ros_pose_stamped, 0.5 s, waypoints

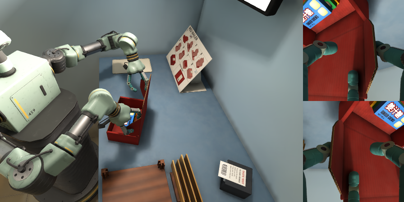R 526 95 187, 28 41 -87, -35 89 31, 56, tips 0 -37 147, 31 18 146, -30 18 146. L 478 321 186, 42 -26 -87, -5 95 -30, 56, tips 0 37 147, 31 -18 146, -30 -19 146. Base. Camera 750 -346 870, -20 64 -74, 93 36 5
right_pose: {position: {x: 0.5260, y: 0.0947, z: 0.1866}, orientation: {x: -0.148, y: 0.956, z: 0.187, w: 0.173}}
right_gripper: {position: 0.0565}
right_thumb: {thumb_x: 0.0000, thumb_y: -0.0373, thumb_z: 0.1467}
right_index: {index_x: 0.0315, index_y: 0.0181, index_z: 0.1464}
right_middle: {middle_x: -0.0300, middle_y: 0.0182, middle_z: 0.1458}
left_pose: {position: {x: 0.4782, y: 0.3211, z: 0.1865}, orientation: {x: -0.057, y: 0.966, z: -0.146, w: 0.208}}
left_gripper: {position: 0.0560}
left_thumb: {thumb_x: 0.0000, thumb_y: 0.0370, thumb_z: 0.1469}
left_index: {index_x: 0.0307, index_y: -0.0177, index_z: 0.1462}
left_middle: {middle_x: -0.0304, middle_y: -0.0185, middle_z: 0.1464}
base: {forward: 0.0000, left: 0.0000, turn_left: 0.000}

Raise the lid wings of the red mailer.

right_pose: {position: {x: 0.5142, y: 0.1236, z: 0.1877}, orientation: {x: 0.006, y: 0.968, z: 0.212, w: 0.137}}
right_gripper: {position: 0.0560}
right_thumb: {thumb_x: 0.0000, thumb_y: -0.0338, thumb_z: 0.1462}
right_index: {index_x: 0.0314, index_y: 0.0183, index_z: 0.1471}
right_middle: {middle_x: -0.0333, middle_y: 0.0159, middle_z: 0.1461}
left_pose: {position: {x: 0.4800, y: 0.2893, z: 0.1877}, orientation: {x: -0.210, y: 0.944, z: -0.178, w: 0.183}}
left_gripper: {position: 0.0553}
left_thumb: {thumb_x: 0.0000, thumb_y: 0.0341, thumb_z: 0.1459}
left_index: {index_x: 0.0309, index_y: -0.0180, index_z: 0.1463}
left_middle: {middle_x: -0.0330, middle_y: -0.0169, middle_z: 0.1474}
base: {forward: 0.0000, left: -0.0001, turn_left: 0.000}
